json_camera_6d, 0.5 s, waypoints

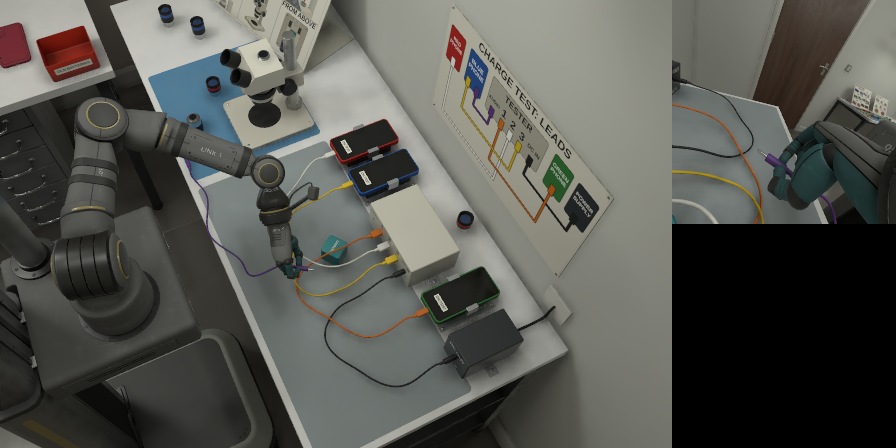R -76 95 1327, 34 61 71, -17 79 -59, 0, tips 15 29 90, 16 45 92, 6 38 53. Base. Camera 1300, 0 -50 -87
{"arm": {"position": [-0.076, 0.095, 1.327], "rotation": [0.923, -0.079, -0.378, -0.174, 0.789, -0.589], "gripper": 0.000, "thumb": [0.015, 0.029, 0.090], "index": [0.016, 0.045, 0.092], "middle": [0.006, 0.038, 0.053]}, "base": [0.000, 0.000, 0.000]}

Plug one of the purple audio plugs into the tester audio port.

{"arm": {"position": [-0.035, 0.035, 1.367], "rotation": [0.880, -0.442, -0.171, 0.248, 0.737, -0.629], "gripper": 0.000, "thumb": [0.016, 0.036, 0.087], "index": [0.017, 0.038, 0.089], "middle": [0.006, 0.038, 0.053]}, "base": [0.000, 0.000, 0.000]}
